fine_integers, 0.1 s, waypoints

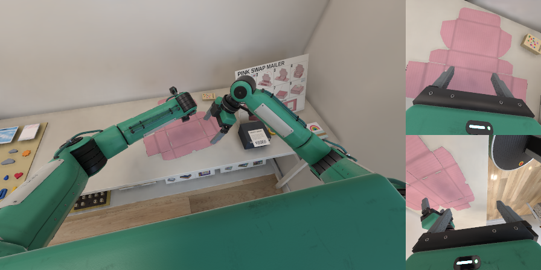R 523 -130 1000, -1 49 -87, -100 -1 1, 110. L 706 -30 893, 49 9 -87, 19 -98 0, 90. Base. Head -12 55. Camera 127 -16 1548, 56 -12 -82, -21 -98 0
52331,-13001,100026,-19404,19313,5247,11000,70601,-2959,89272,-29772,-2856,-7892,9000,0,0,0,-2090,9588

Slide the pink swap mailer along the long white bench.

52298,-13032,100121,-19410,19311,5246,8000,70825,-2813,88885,-29803,-2773,-7823,9000,16,65,-8,-1996,9477
